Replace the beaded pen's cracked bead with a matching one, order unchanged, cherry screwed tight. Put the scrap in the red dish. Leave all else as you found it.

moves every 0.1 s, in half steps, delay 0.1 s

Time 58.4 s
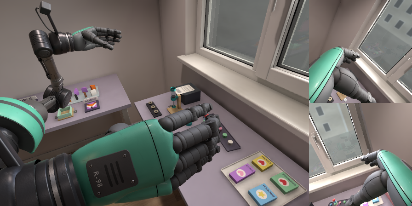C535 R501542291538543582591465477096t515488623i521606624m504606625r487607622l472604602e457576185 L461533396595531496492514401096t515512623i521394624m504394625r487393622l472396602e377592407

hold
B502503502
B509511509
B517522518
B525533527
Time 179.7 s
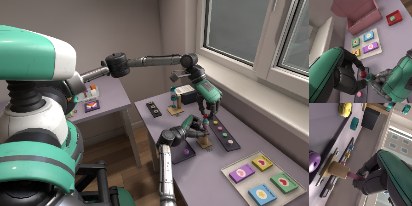C535 R542632371594534503497500600000t518535624i519551626m507545563r490543556l478542551e489611262 L541607372500600500436500577010t514471624i517436625m506456570r490459562l479460556e451568424

Lt502487497i500513497
Lt501485496i502516496
Lt498487497
Lt498487497
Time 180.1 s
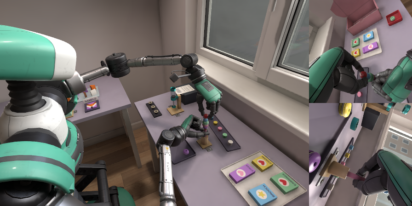C535 R542632371594534503497500600000t518535624i519551626m507545563r490543556l478542551e489611262 L541607372500600500436500577005t516467624i515440626m506456570r490459562l479460556e451568424

Lt498486496i503515495
Lt499485496i504515495
Lt499484496i504515495
hold
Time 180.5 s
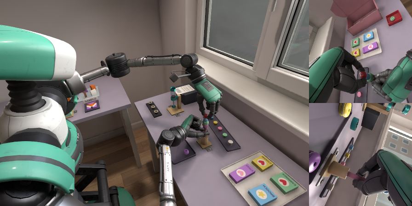C535 R542632371594534503497500600000t518535624i519551626m507545563r490543556l478542551e489611262 L541607372500600500436500577003t510466624i519440626m506456570r490459562l479460556e451568424

Lt501484497i502516495
Li501516495
Lt504485497
Lt498499500i503503499
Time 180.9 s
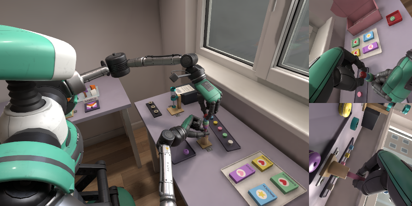C535 R542632371594534503497500600000t518535624i519552626m507545563r490543556l478542551e489611262 L541607372500600500436500577000t505462624i524443626m506456570r490459562l479460556e451568424

Lt496503500i504500499
Li503499499
Lt501505500i499496499
Lt507507500i493494500
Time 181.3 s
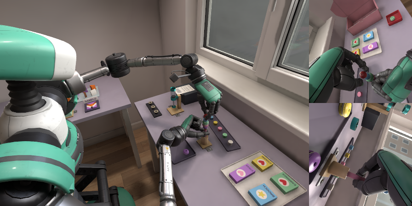C535 R542632371594534503497500600000t518535624i519551626m507545563r490543556l478542551e489611262 L541607372500600500436500577000t501464624i528443625m506456570r490459562l479460556e451568424

Lt513507500i489494500
Lt512505500i490496500
Lt508498500i495503500
Lt503490498i499510498
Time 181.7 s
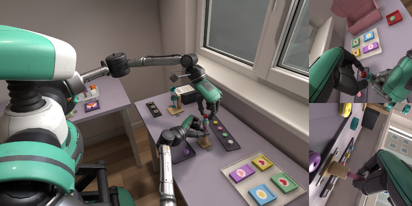C535 R542632371594534503497500600000t518535624i519551626m507545563r490543556l478542551e489611262 L541607372500600500436500577011t515471624i517436625m506456570r490459562l479460556e451568424

Lt501484497i501516497
Lt498486497i502515496
Lt498487497
Lt498487496i503515495
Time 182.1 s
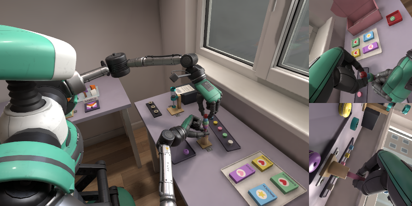C535 R542632371594534503497500600000t518535624i519552626m507545563r490543556l478542551e489611262 L541607372500600500436500577004t514467624i516440626m506456570r490459562l479460556e451568424

Lt499486496i503515495
Lt500485496i504515495
Lt500485497
Lt501485497i502516495
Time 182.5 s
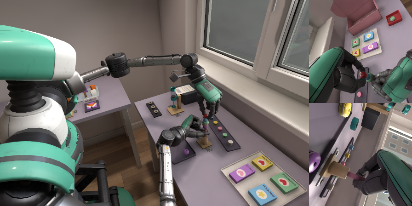C535 R542632371594534503497500600000t518535624i519552626m507545563r490543556l478542551e489611262 L541607372500600500436500577001t509465624i521441626m506456570r490459562l479460556e451568424

Lt503485497
Li500516495
Lt499500500i502503499
Lt498502501i504501499
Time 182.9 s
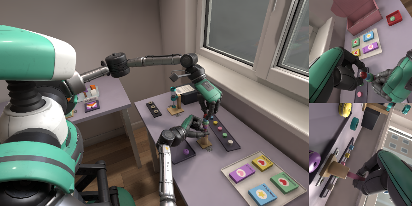C535 R542632371594534503497500600000t518535624i519552626m507545563r490543556l478542551e489611262 L541607372500600500436500577000t504461623i525444626m506456570r490459562l479460556e451568424

Lt497504501i503498499
Lt500505501i501497500
Lt505506500i496495500
Lt511507500i490494500
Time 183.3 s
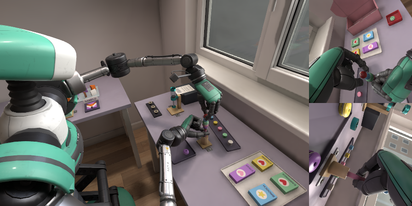C535 R542632371594534503497500600000t518535624i519551626m507545563r490543556l478542551e489611262 L541607372500600500436500577003t503466625i527441626m506456570r490459562l479460556e451568424

Lt512506500i488495500
Lt509501500i492500500
Lt505493499i498507499
Lt502486497i501514497
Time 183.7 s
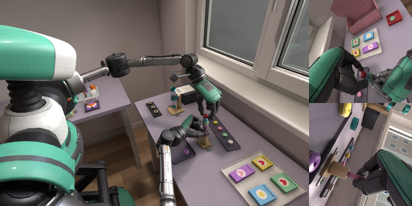C535 R542632371594534503497500600000t518535624i519551626m507545563r490543556l478542551e489611262 L541607372500600500436500577007t516469624i516438626m506456570r490459562l479460556e451568424

Lt501485496i502516496
Lt498487496
Lt498487496i503515495
Lt497486496
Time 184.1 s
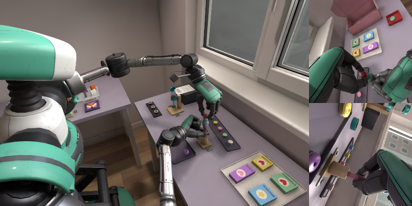C535 R542632371594534503497500600000t518535624i519552626m507545563r490543556l478542551e489611262 L541607372500600500436500577005t514467624i516440626m506456570r490459562l479460556e451568424

Lt499485496i504515494
Lt499484496
Lt501483497i503515495
Li501515495
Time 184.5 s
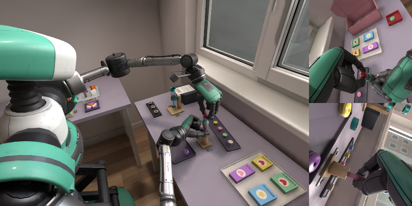C535 R542632371594534503497500600000t518535624i519552626m507545563r490543556l478542551e489611262 L541607372500600500436500577002t508466624i521441626m506456570r490459562l479460556e451568424

Lt504484497i500515495
Li498515495
Lt498500500i502502499
Lt497503500i504499499
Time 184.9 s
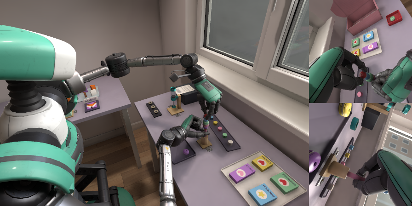C535 R542632371594534503497500600000t518535624i519552626m507545563r490543556l478542551e489611262 L541607372500600500436500577000t504462624i525444626m506456570r490459562l479460556e451568424

Lt498504500i503498499
Lt502506500i498496500
Lt508507500i492494500
Lt512506500i488495500
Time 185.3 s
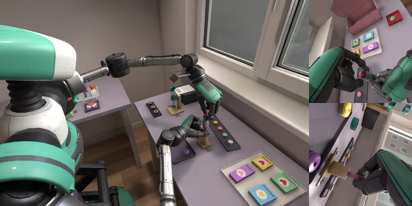C535 R542632371594534503497500600000t518535624i519551626m507545563r490543556l478542551e489611262 L541607372500600500436500577006t505468624i525439625m506456570r490459562l479460556e451568424

Lt511503500
Lt507497499i496504499
Lt503489498i500511498
Lt501485497i501516497
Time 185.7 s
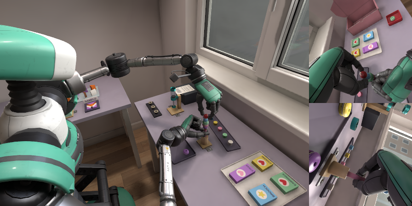C535 R542632371594534503497500600000t518535624i519551626m507545563r490543556l478542551e489611262 L541607372500600500436500577006t516468624i516439625m506456570r490459562l479460556e451568424

Lt498486497i502515496
hold
Lt498486496
Lt498485496i503515495
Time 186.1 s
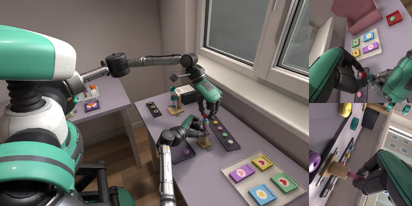C535 R542632371594534503497500600000t518535624i519552626m507545563r490543556l478542551e489611262 L541607372500600500436500577004t514467624i516440626m506456570r490459562l479460556e451568424

Li504515495
Lt500484496
Lt501484497i502516495
Lt503484497i501516495
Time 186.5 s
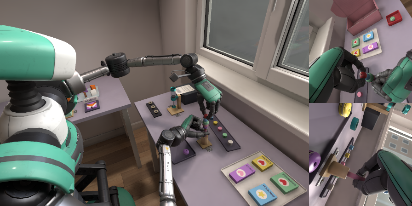C535 R542632371594534503497500600000t518535624i519552626m507545563r490543556l478542551e489611262 L541607372500600500436500577001t507465624i521442626m506456570r490459562l479460556e451568424

hold
Lt499499500i503502499
Lt497502500i503499499
Lt496503500i503498499
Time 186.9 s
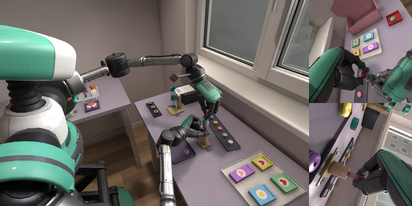C535 R542632371594534503497500600000t518535624i519552626m507545563r490543556l478542551e489611262 L541607372500600500436500577000t504462624i526444626m506456570r490459562l479460556e451568424

Lt500505500i500497500
Lt506507500i495494500
Lt511507500i489494500
Lt513505500i489496500
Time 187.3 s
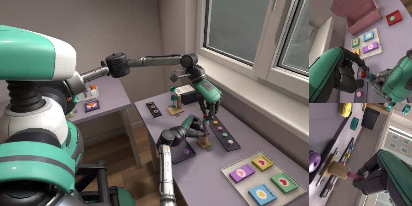C535 R542632371594534503497500600000t518535624i519551626m507545563r490543556l478542551e489611262 L541607372500600500436500577006t506468624i525439625m506456570r490459562l479460556e451568424

Lt508499500i493501500
Lt504492499i498509499
Lt501485497i501515497
Lt498486497i502516496
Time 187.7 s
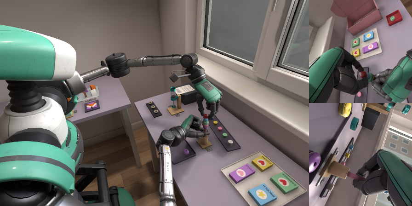C535 R542632371594534503497500600000t518535624i519551626m507545563r490543556l478542551e489611262 L541607372500600500436500577005t516468624i515439626m506456570r490459562l479460556e451568424

hold
Lt498487496i503515495
Lt499486496
Lt499485496i504515495
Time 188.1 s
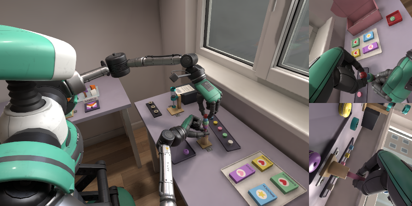C535 R542632371594534503497500600000t518535624i519552626m507545563r490543556l478542551e489611262 L541607372500600500436500577004t512467624i516440626m506456570r490459562l479460556e451568424

Lt500484496
Li503516495
Lt502484497i502516495
hold
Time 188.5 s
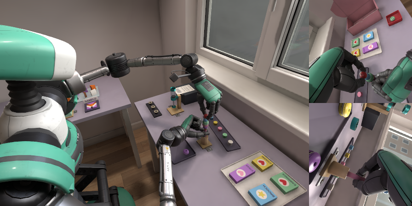C535 R542632371594534503497500600000t518535624i519552626m507545563r490543556l478542551e489611262 L541607372500600500436500577000t507464624i523442626m506456570r490459562l479460556e451568424

Lt498498500i503503499
Lt498501500i503501499
Lt497503500i504499499
Lt498504500i501498499
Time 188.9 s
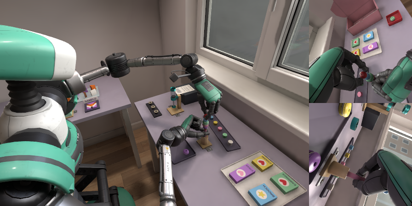C535 R542632371594534503497500600000t518535624i519551626m507545563r490543556l478542551e489611262 L541607372500600500436500577000t503463624i528443625m506456570r490459562l479460556e451568424

Lt503506500i497495500
Lt509507500i491494500
Lt513506500i488495500
Lt510502500i491499500
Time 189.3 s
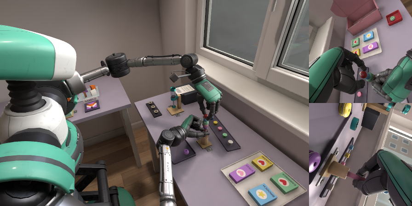C535 R542632371594534503497500600000t518535624i519551626m507545563r490543556l478542551e489611262 L541607372500600500436500577009t511471624i520437625m506456570r490459562l479460556e451568424

Lt506495499i496505499
Lt502487498i500512498
Rt502518494i501483493 Lt501484497i502516496
Lt498487497
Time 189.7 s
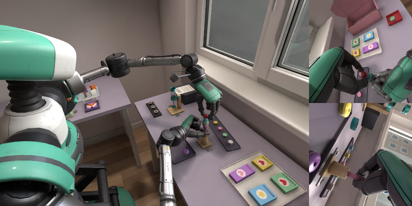C535 R542632371594534503497500600000t518535624i518552626m507545563r490543556l478542551e489611262 L541607372500600500436500577005t516467624i515439626m506456570r490459562l479460556e451568424

Lt498487496i503515495
Lt497486496
Li504515495
Lt499485496
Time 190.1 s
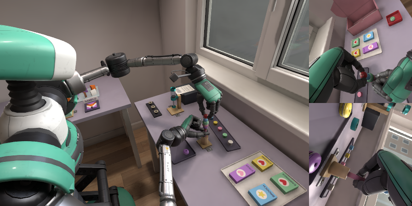C535 R542632371594534503497500600000t517535624i517552626m507545563r490543556l478542551e489611262 L541607372500600500436500577003t512466624i517440626m506456570r490459562l479460556e451568424

Lt501485497i503515495
Lt502485497i501516495
hold
Lt505486498i499516495
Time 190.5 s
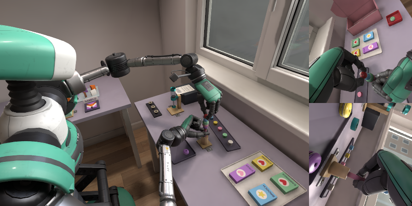C535 R542632371594534503497500600000t517535624i517552626m507545563r490543556l478542551e489611262 L541607372500600500436500577000t506462624i523442626m506456570r490459562l479460556e451568424

Lt498500500i503502499
Lt497503500i505500499
Lt497504500i503498499
Lt501506501i499496500
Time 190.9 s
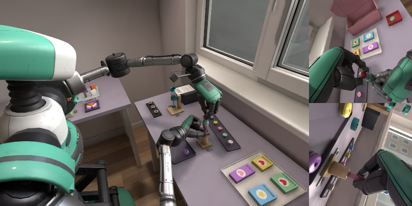C535 R542632371594534503497500600000t517534624i517551626m507545563r490543556l478542551e489611262 L541607372500600500436500577000t502464624i528443625m506456570r490459562l479460556e451568424

Lt507507500i493494500
Lt512507500i488494500
Lt512505500i489497500
Lt508498499i495503499
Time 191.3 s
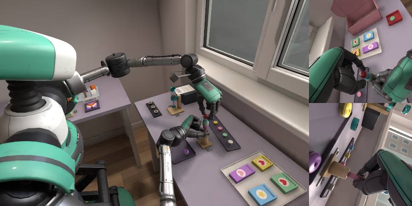C535 R542632371594534502497500600000t517534624i517551626m507545563r490543556l478542551e489611262 L541607372500600500436500577010t513471624i517436625m506456570r490459562l479460556e451568424

Lt504490498i500511498
Lt501485497i502516497
Lt498486497i502515496
Li502515495
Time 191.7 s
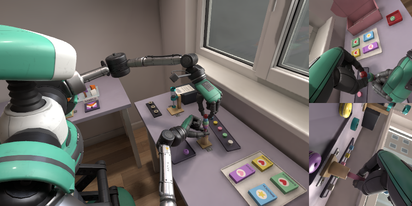C535 R542632371594534503497500600000t517535624i517551626m507545563r490543556l478542551e489611262 L541607372500600500436500577005t516467624i516439626m506456570r490459562l479460556e451568424

Lt498487497i503515495
Rt502519493 Lt498486496
Lt499485496i504515495
Lt500484496
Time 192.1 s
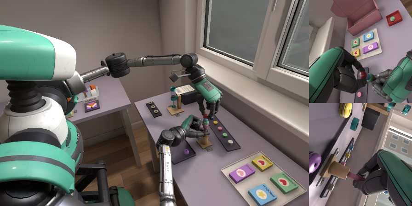C535 R542632371594534503497500600000t516535624i517551626m507545563r490543556l478542551e489611262 L541607372500600500436500577003t510466624i518440626m506456570r490459562l479460556e451568424

Lt501484497i502516495
Li501516495
Lt504485497
Lt498499500i502503499
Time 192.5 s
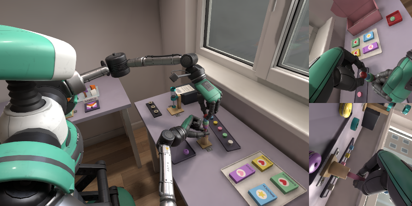C535 R542632371594534503497500600000t516535624i517551626m507545563r490543556l478542551e489611262 L541607372500600500436500577000t505463624i524443626m506456570r490459562l479460556e451568424

Lt497502500i503500499
Lt497503500i504498499
Lt499504501i501497500
Lt505507500i496494500
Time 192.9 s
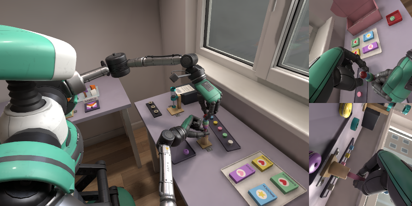C535 R542632371594534503497500600000t516535624i517551626m507545563r490543556l478542551e489611262 L541607372500600500436500577000t502464624i528443625m506456570r490459562l479460556e451568424

Lt511507500i490494500
Lt513506500i488496500
Lt509501500i492500500
Lt504493499i497507499
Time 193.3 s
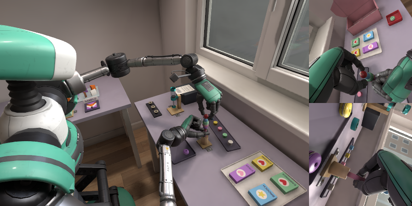C535 R542632371594534503497500600000t516535624i517551626m507545563r490543556l478542551e489611262 L541607372500600500436500577010t515471624i516436626m506456570r490459562l479460556e451568424

Lt502486497i501514497
Lt501485496i502516496
Lt498487497
Li503515495
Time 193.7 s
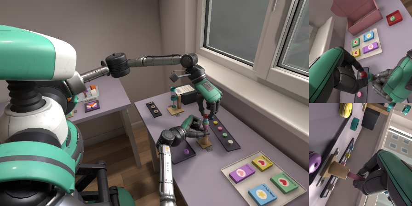C535 R542632371594534503497500600000t516535624i517551626m507545563r490543556l478542551e489611262 L541607372500600500436500577004t515467624i515440626m506456570r490459562l479460556e451568424

Lt498486496
Lt499485496i504515495
Lt499484496
Li503516495
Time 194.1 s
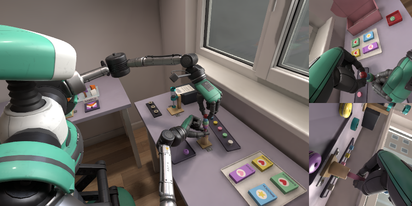C535 R542632371594534503497500600000t516535624i517551626m507545563r490543556l478542551e489611262 L541607372500600500436500577003t510466624i520440626m506456570r490459562l479460556e451568424

Lt502484497
Li500516495
hold
Lt497500500i503502499
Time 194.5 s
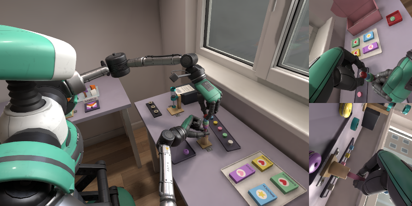C535 R542632371594534503497500600000t516535624i517551626m507545563r490543556l478542551e489611262 L541607372500600500436500577000t505462624i524443626m506456570r490459562l479460556e451568424

Lt496502500i505500499
Lt497503500i503498499
Lt502505500i498496500
Lt508507500i492494500
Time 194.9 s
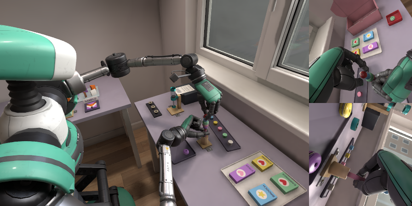C535 R542632371594534503497500600000t516535624i517551626m507545563r490543556l478542551e489611262 L541607372500600500436500577001t502465624i528442625m506456570r490459562l479460556e451568424

Lt512507500i488495500
Lt511503500i490498500
Lt506497499i495504499
Lt503489498i500511498
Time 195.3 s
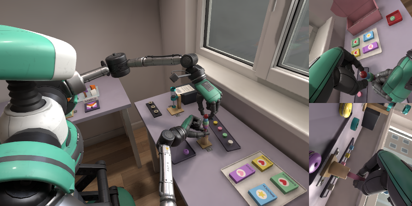C535 R542632371594534503497500600000t516535624i517551626m507545563r490543556l478542551e489611262 L541607372500600500436500577010t515471624i516436626m506456570r490459562l479460556e451568424

Lt501485496i502516496
Lt498487497i502515496
Rt501519493 Lt498487497
Li503515495
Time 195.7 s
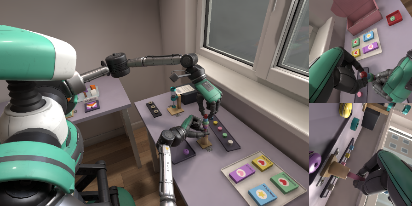C535 R542632371594534503497500600000t516535624i517551626m507545563r490543556l478542551e489611262 L541607372500600500436500577004t514467624i515440626m506456570r490459562l479460556e451568424

Lt499486496i504515495
Lt499485496
Lt500484497i503515495
Li502516495
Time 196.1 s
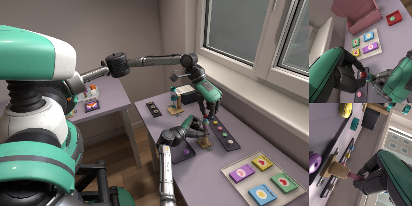C535 R542632371594534503497500600000t516535624i517552626m507545563r490543556l478542551e489611262 L541607372500600500436500577002t509465624i520441626m506456570r490459562l479460556e451568424

Lt503484497
Li500516495
Lt506490498i499511496
Lt502496500i501506498
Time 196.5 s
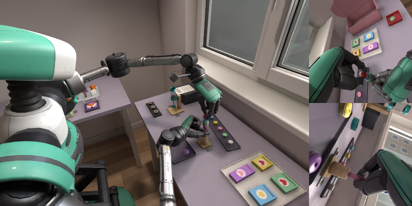C535 R542632371594534503497500600000t516535624i517551626m507545563r490543556l478542551e489611262 L541607372500600500436500577000t505462624i525444626m506456570r490459562l479460556e451568424

Lt497502500i503500499
Lt496503500i503498499
Lt500506500i499496500
Lt506507500i494494500
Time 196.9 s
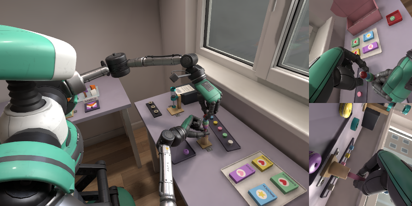C535 R542632371594534503497500600000t516535624i517551626m507545563r490543556l478542551e489611262 L541607372500600500436500577001t502465624i528442625m506456570r490459562l479460556e451568424

Lt511507500i490494500
Lt511505500i490496500
Lt500499500i500500501m500500501
Lt502500500i497499500m500501504r500500502l500500502
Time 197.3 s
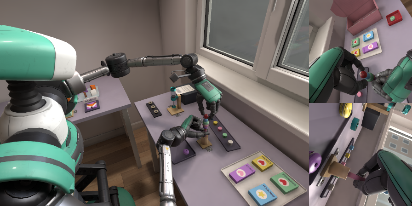C535 R542632371594534503497500600000t516535624i517551626m507545563r490543556l478542551e489611262 L541607372500600500436500577010t513471624i518436626m506456570r490459562l479460556e451568424

Lt502500500m500501504
Lt504495500i496504499r500501503l500501503
L498500497i499505500
L498502497t501495500
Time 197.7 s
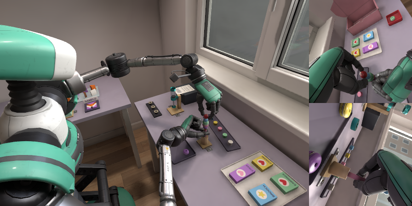C535 R542632371594534503497500600000t516535624i517551626m507545563r490543556l478542551e489611262 L541607372500600500436500577006t515468625i516437626m506457574r490460565l479460559e451568424

L498502497t501497499i500503499
Lt501490497i501509497m500500498r500499498l500500498e502492499
Lt502484494i502515494m500500497r500500497
L499500498t503482494i503516494m500500497r500500497l501500497
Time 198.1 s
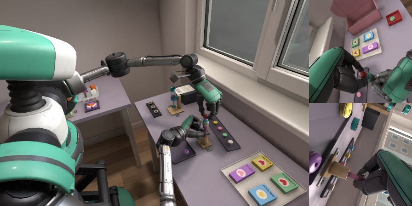C535 R542632371594534502497500600000t516535624i517551626m507545563r490543556l478542551e489611262 L541607372500600500436500577004t514467624i515439625m507456572r490460564l478461558e451567424

Lt503482494i503517494m500500497r500500497
Lm500500497r500500497l501499498
Lt501489497i501510497m500500501r500500501l500500501
Lt500500499i500500499m500500503r500500503l500500502
Lt500505500i500495500m500500505r500500504l500501503
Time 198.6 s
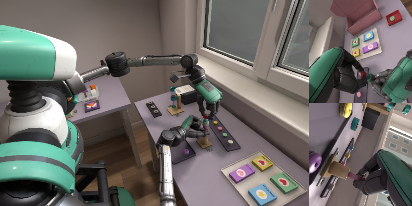C535 R542632371594534502497500600000t516535624i517551626m507545563r490543556l478542551e489611262 L541607372500600500436500577004t514467624i515439625m507456570r490460562l479460557e451567424

Lr500500503l500500503
Lt501503500m500499503r500500503
Li499499500m500499502l500500502
Lt501500500m500499502r500500502
